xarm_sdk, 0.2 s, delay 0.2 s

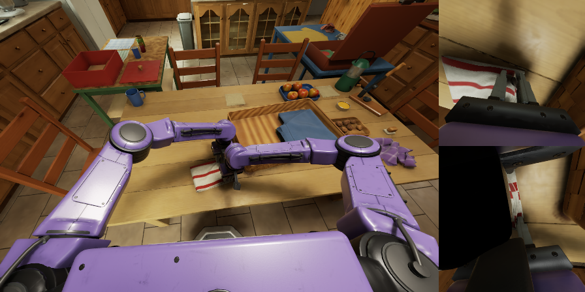R 393 -62 26, 3 11 -99, 24 -97 -10, 25. L 495 -33 28, -7 9 -99, 23 -97 -11, 25. Base. Camera 122 -5 689, 57 -4 -82, -6 -100 0
right.set_servo_cartesian([393.3, -61.9, 25.7, -174.1, -3.0, 13.6])
right.set_gripper_position(223)
left.set_servo_cartesian([495.4, -32.9, 27.7, -173.8, 2.9, 13.6])
left.set_gripper_position(222)
base.move(0.0, 0.0, 0.0)

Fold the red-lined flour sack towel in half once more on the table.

right.set_servo_cartesian([395.2, -68.4, 25.9, -174.3, -2.9, 13.6])
left.set_servo_cartesian([496.8, -39.6, 28.3, -173.8, 2.8, 13.5])
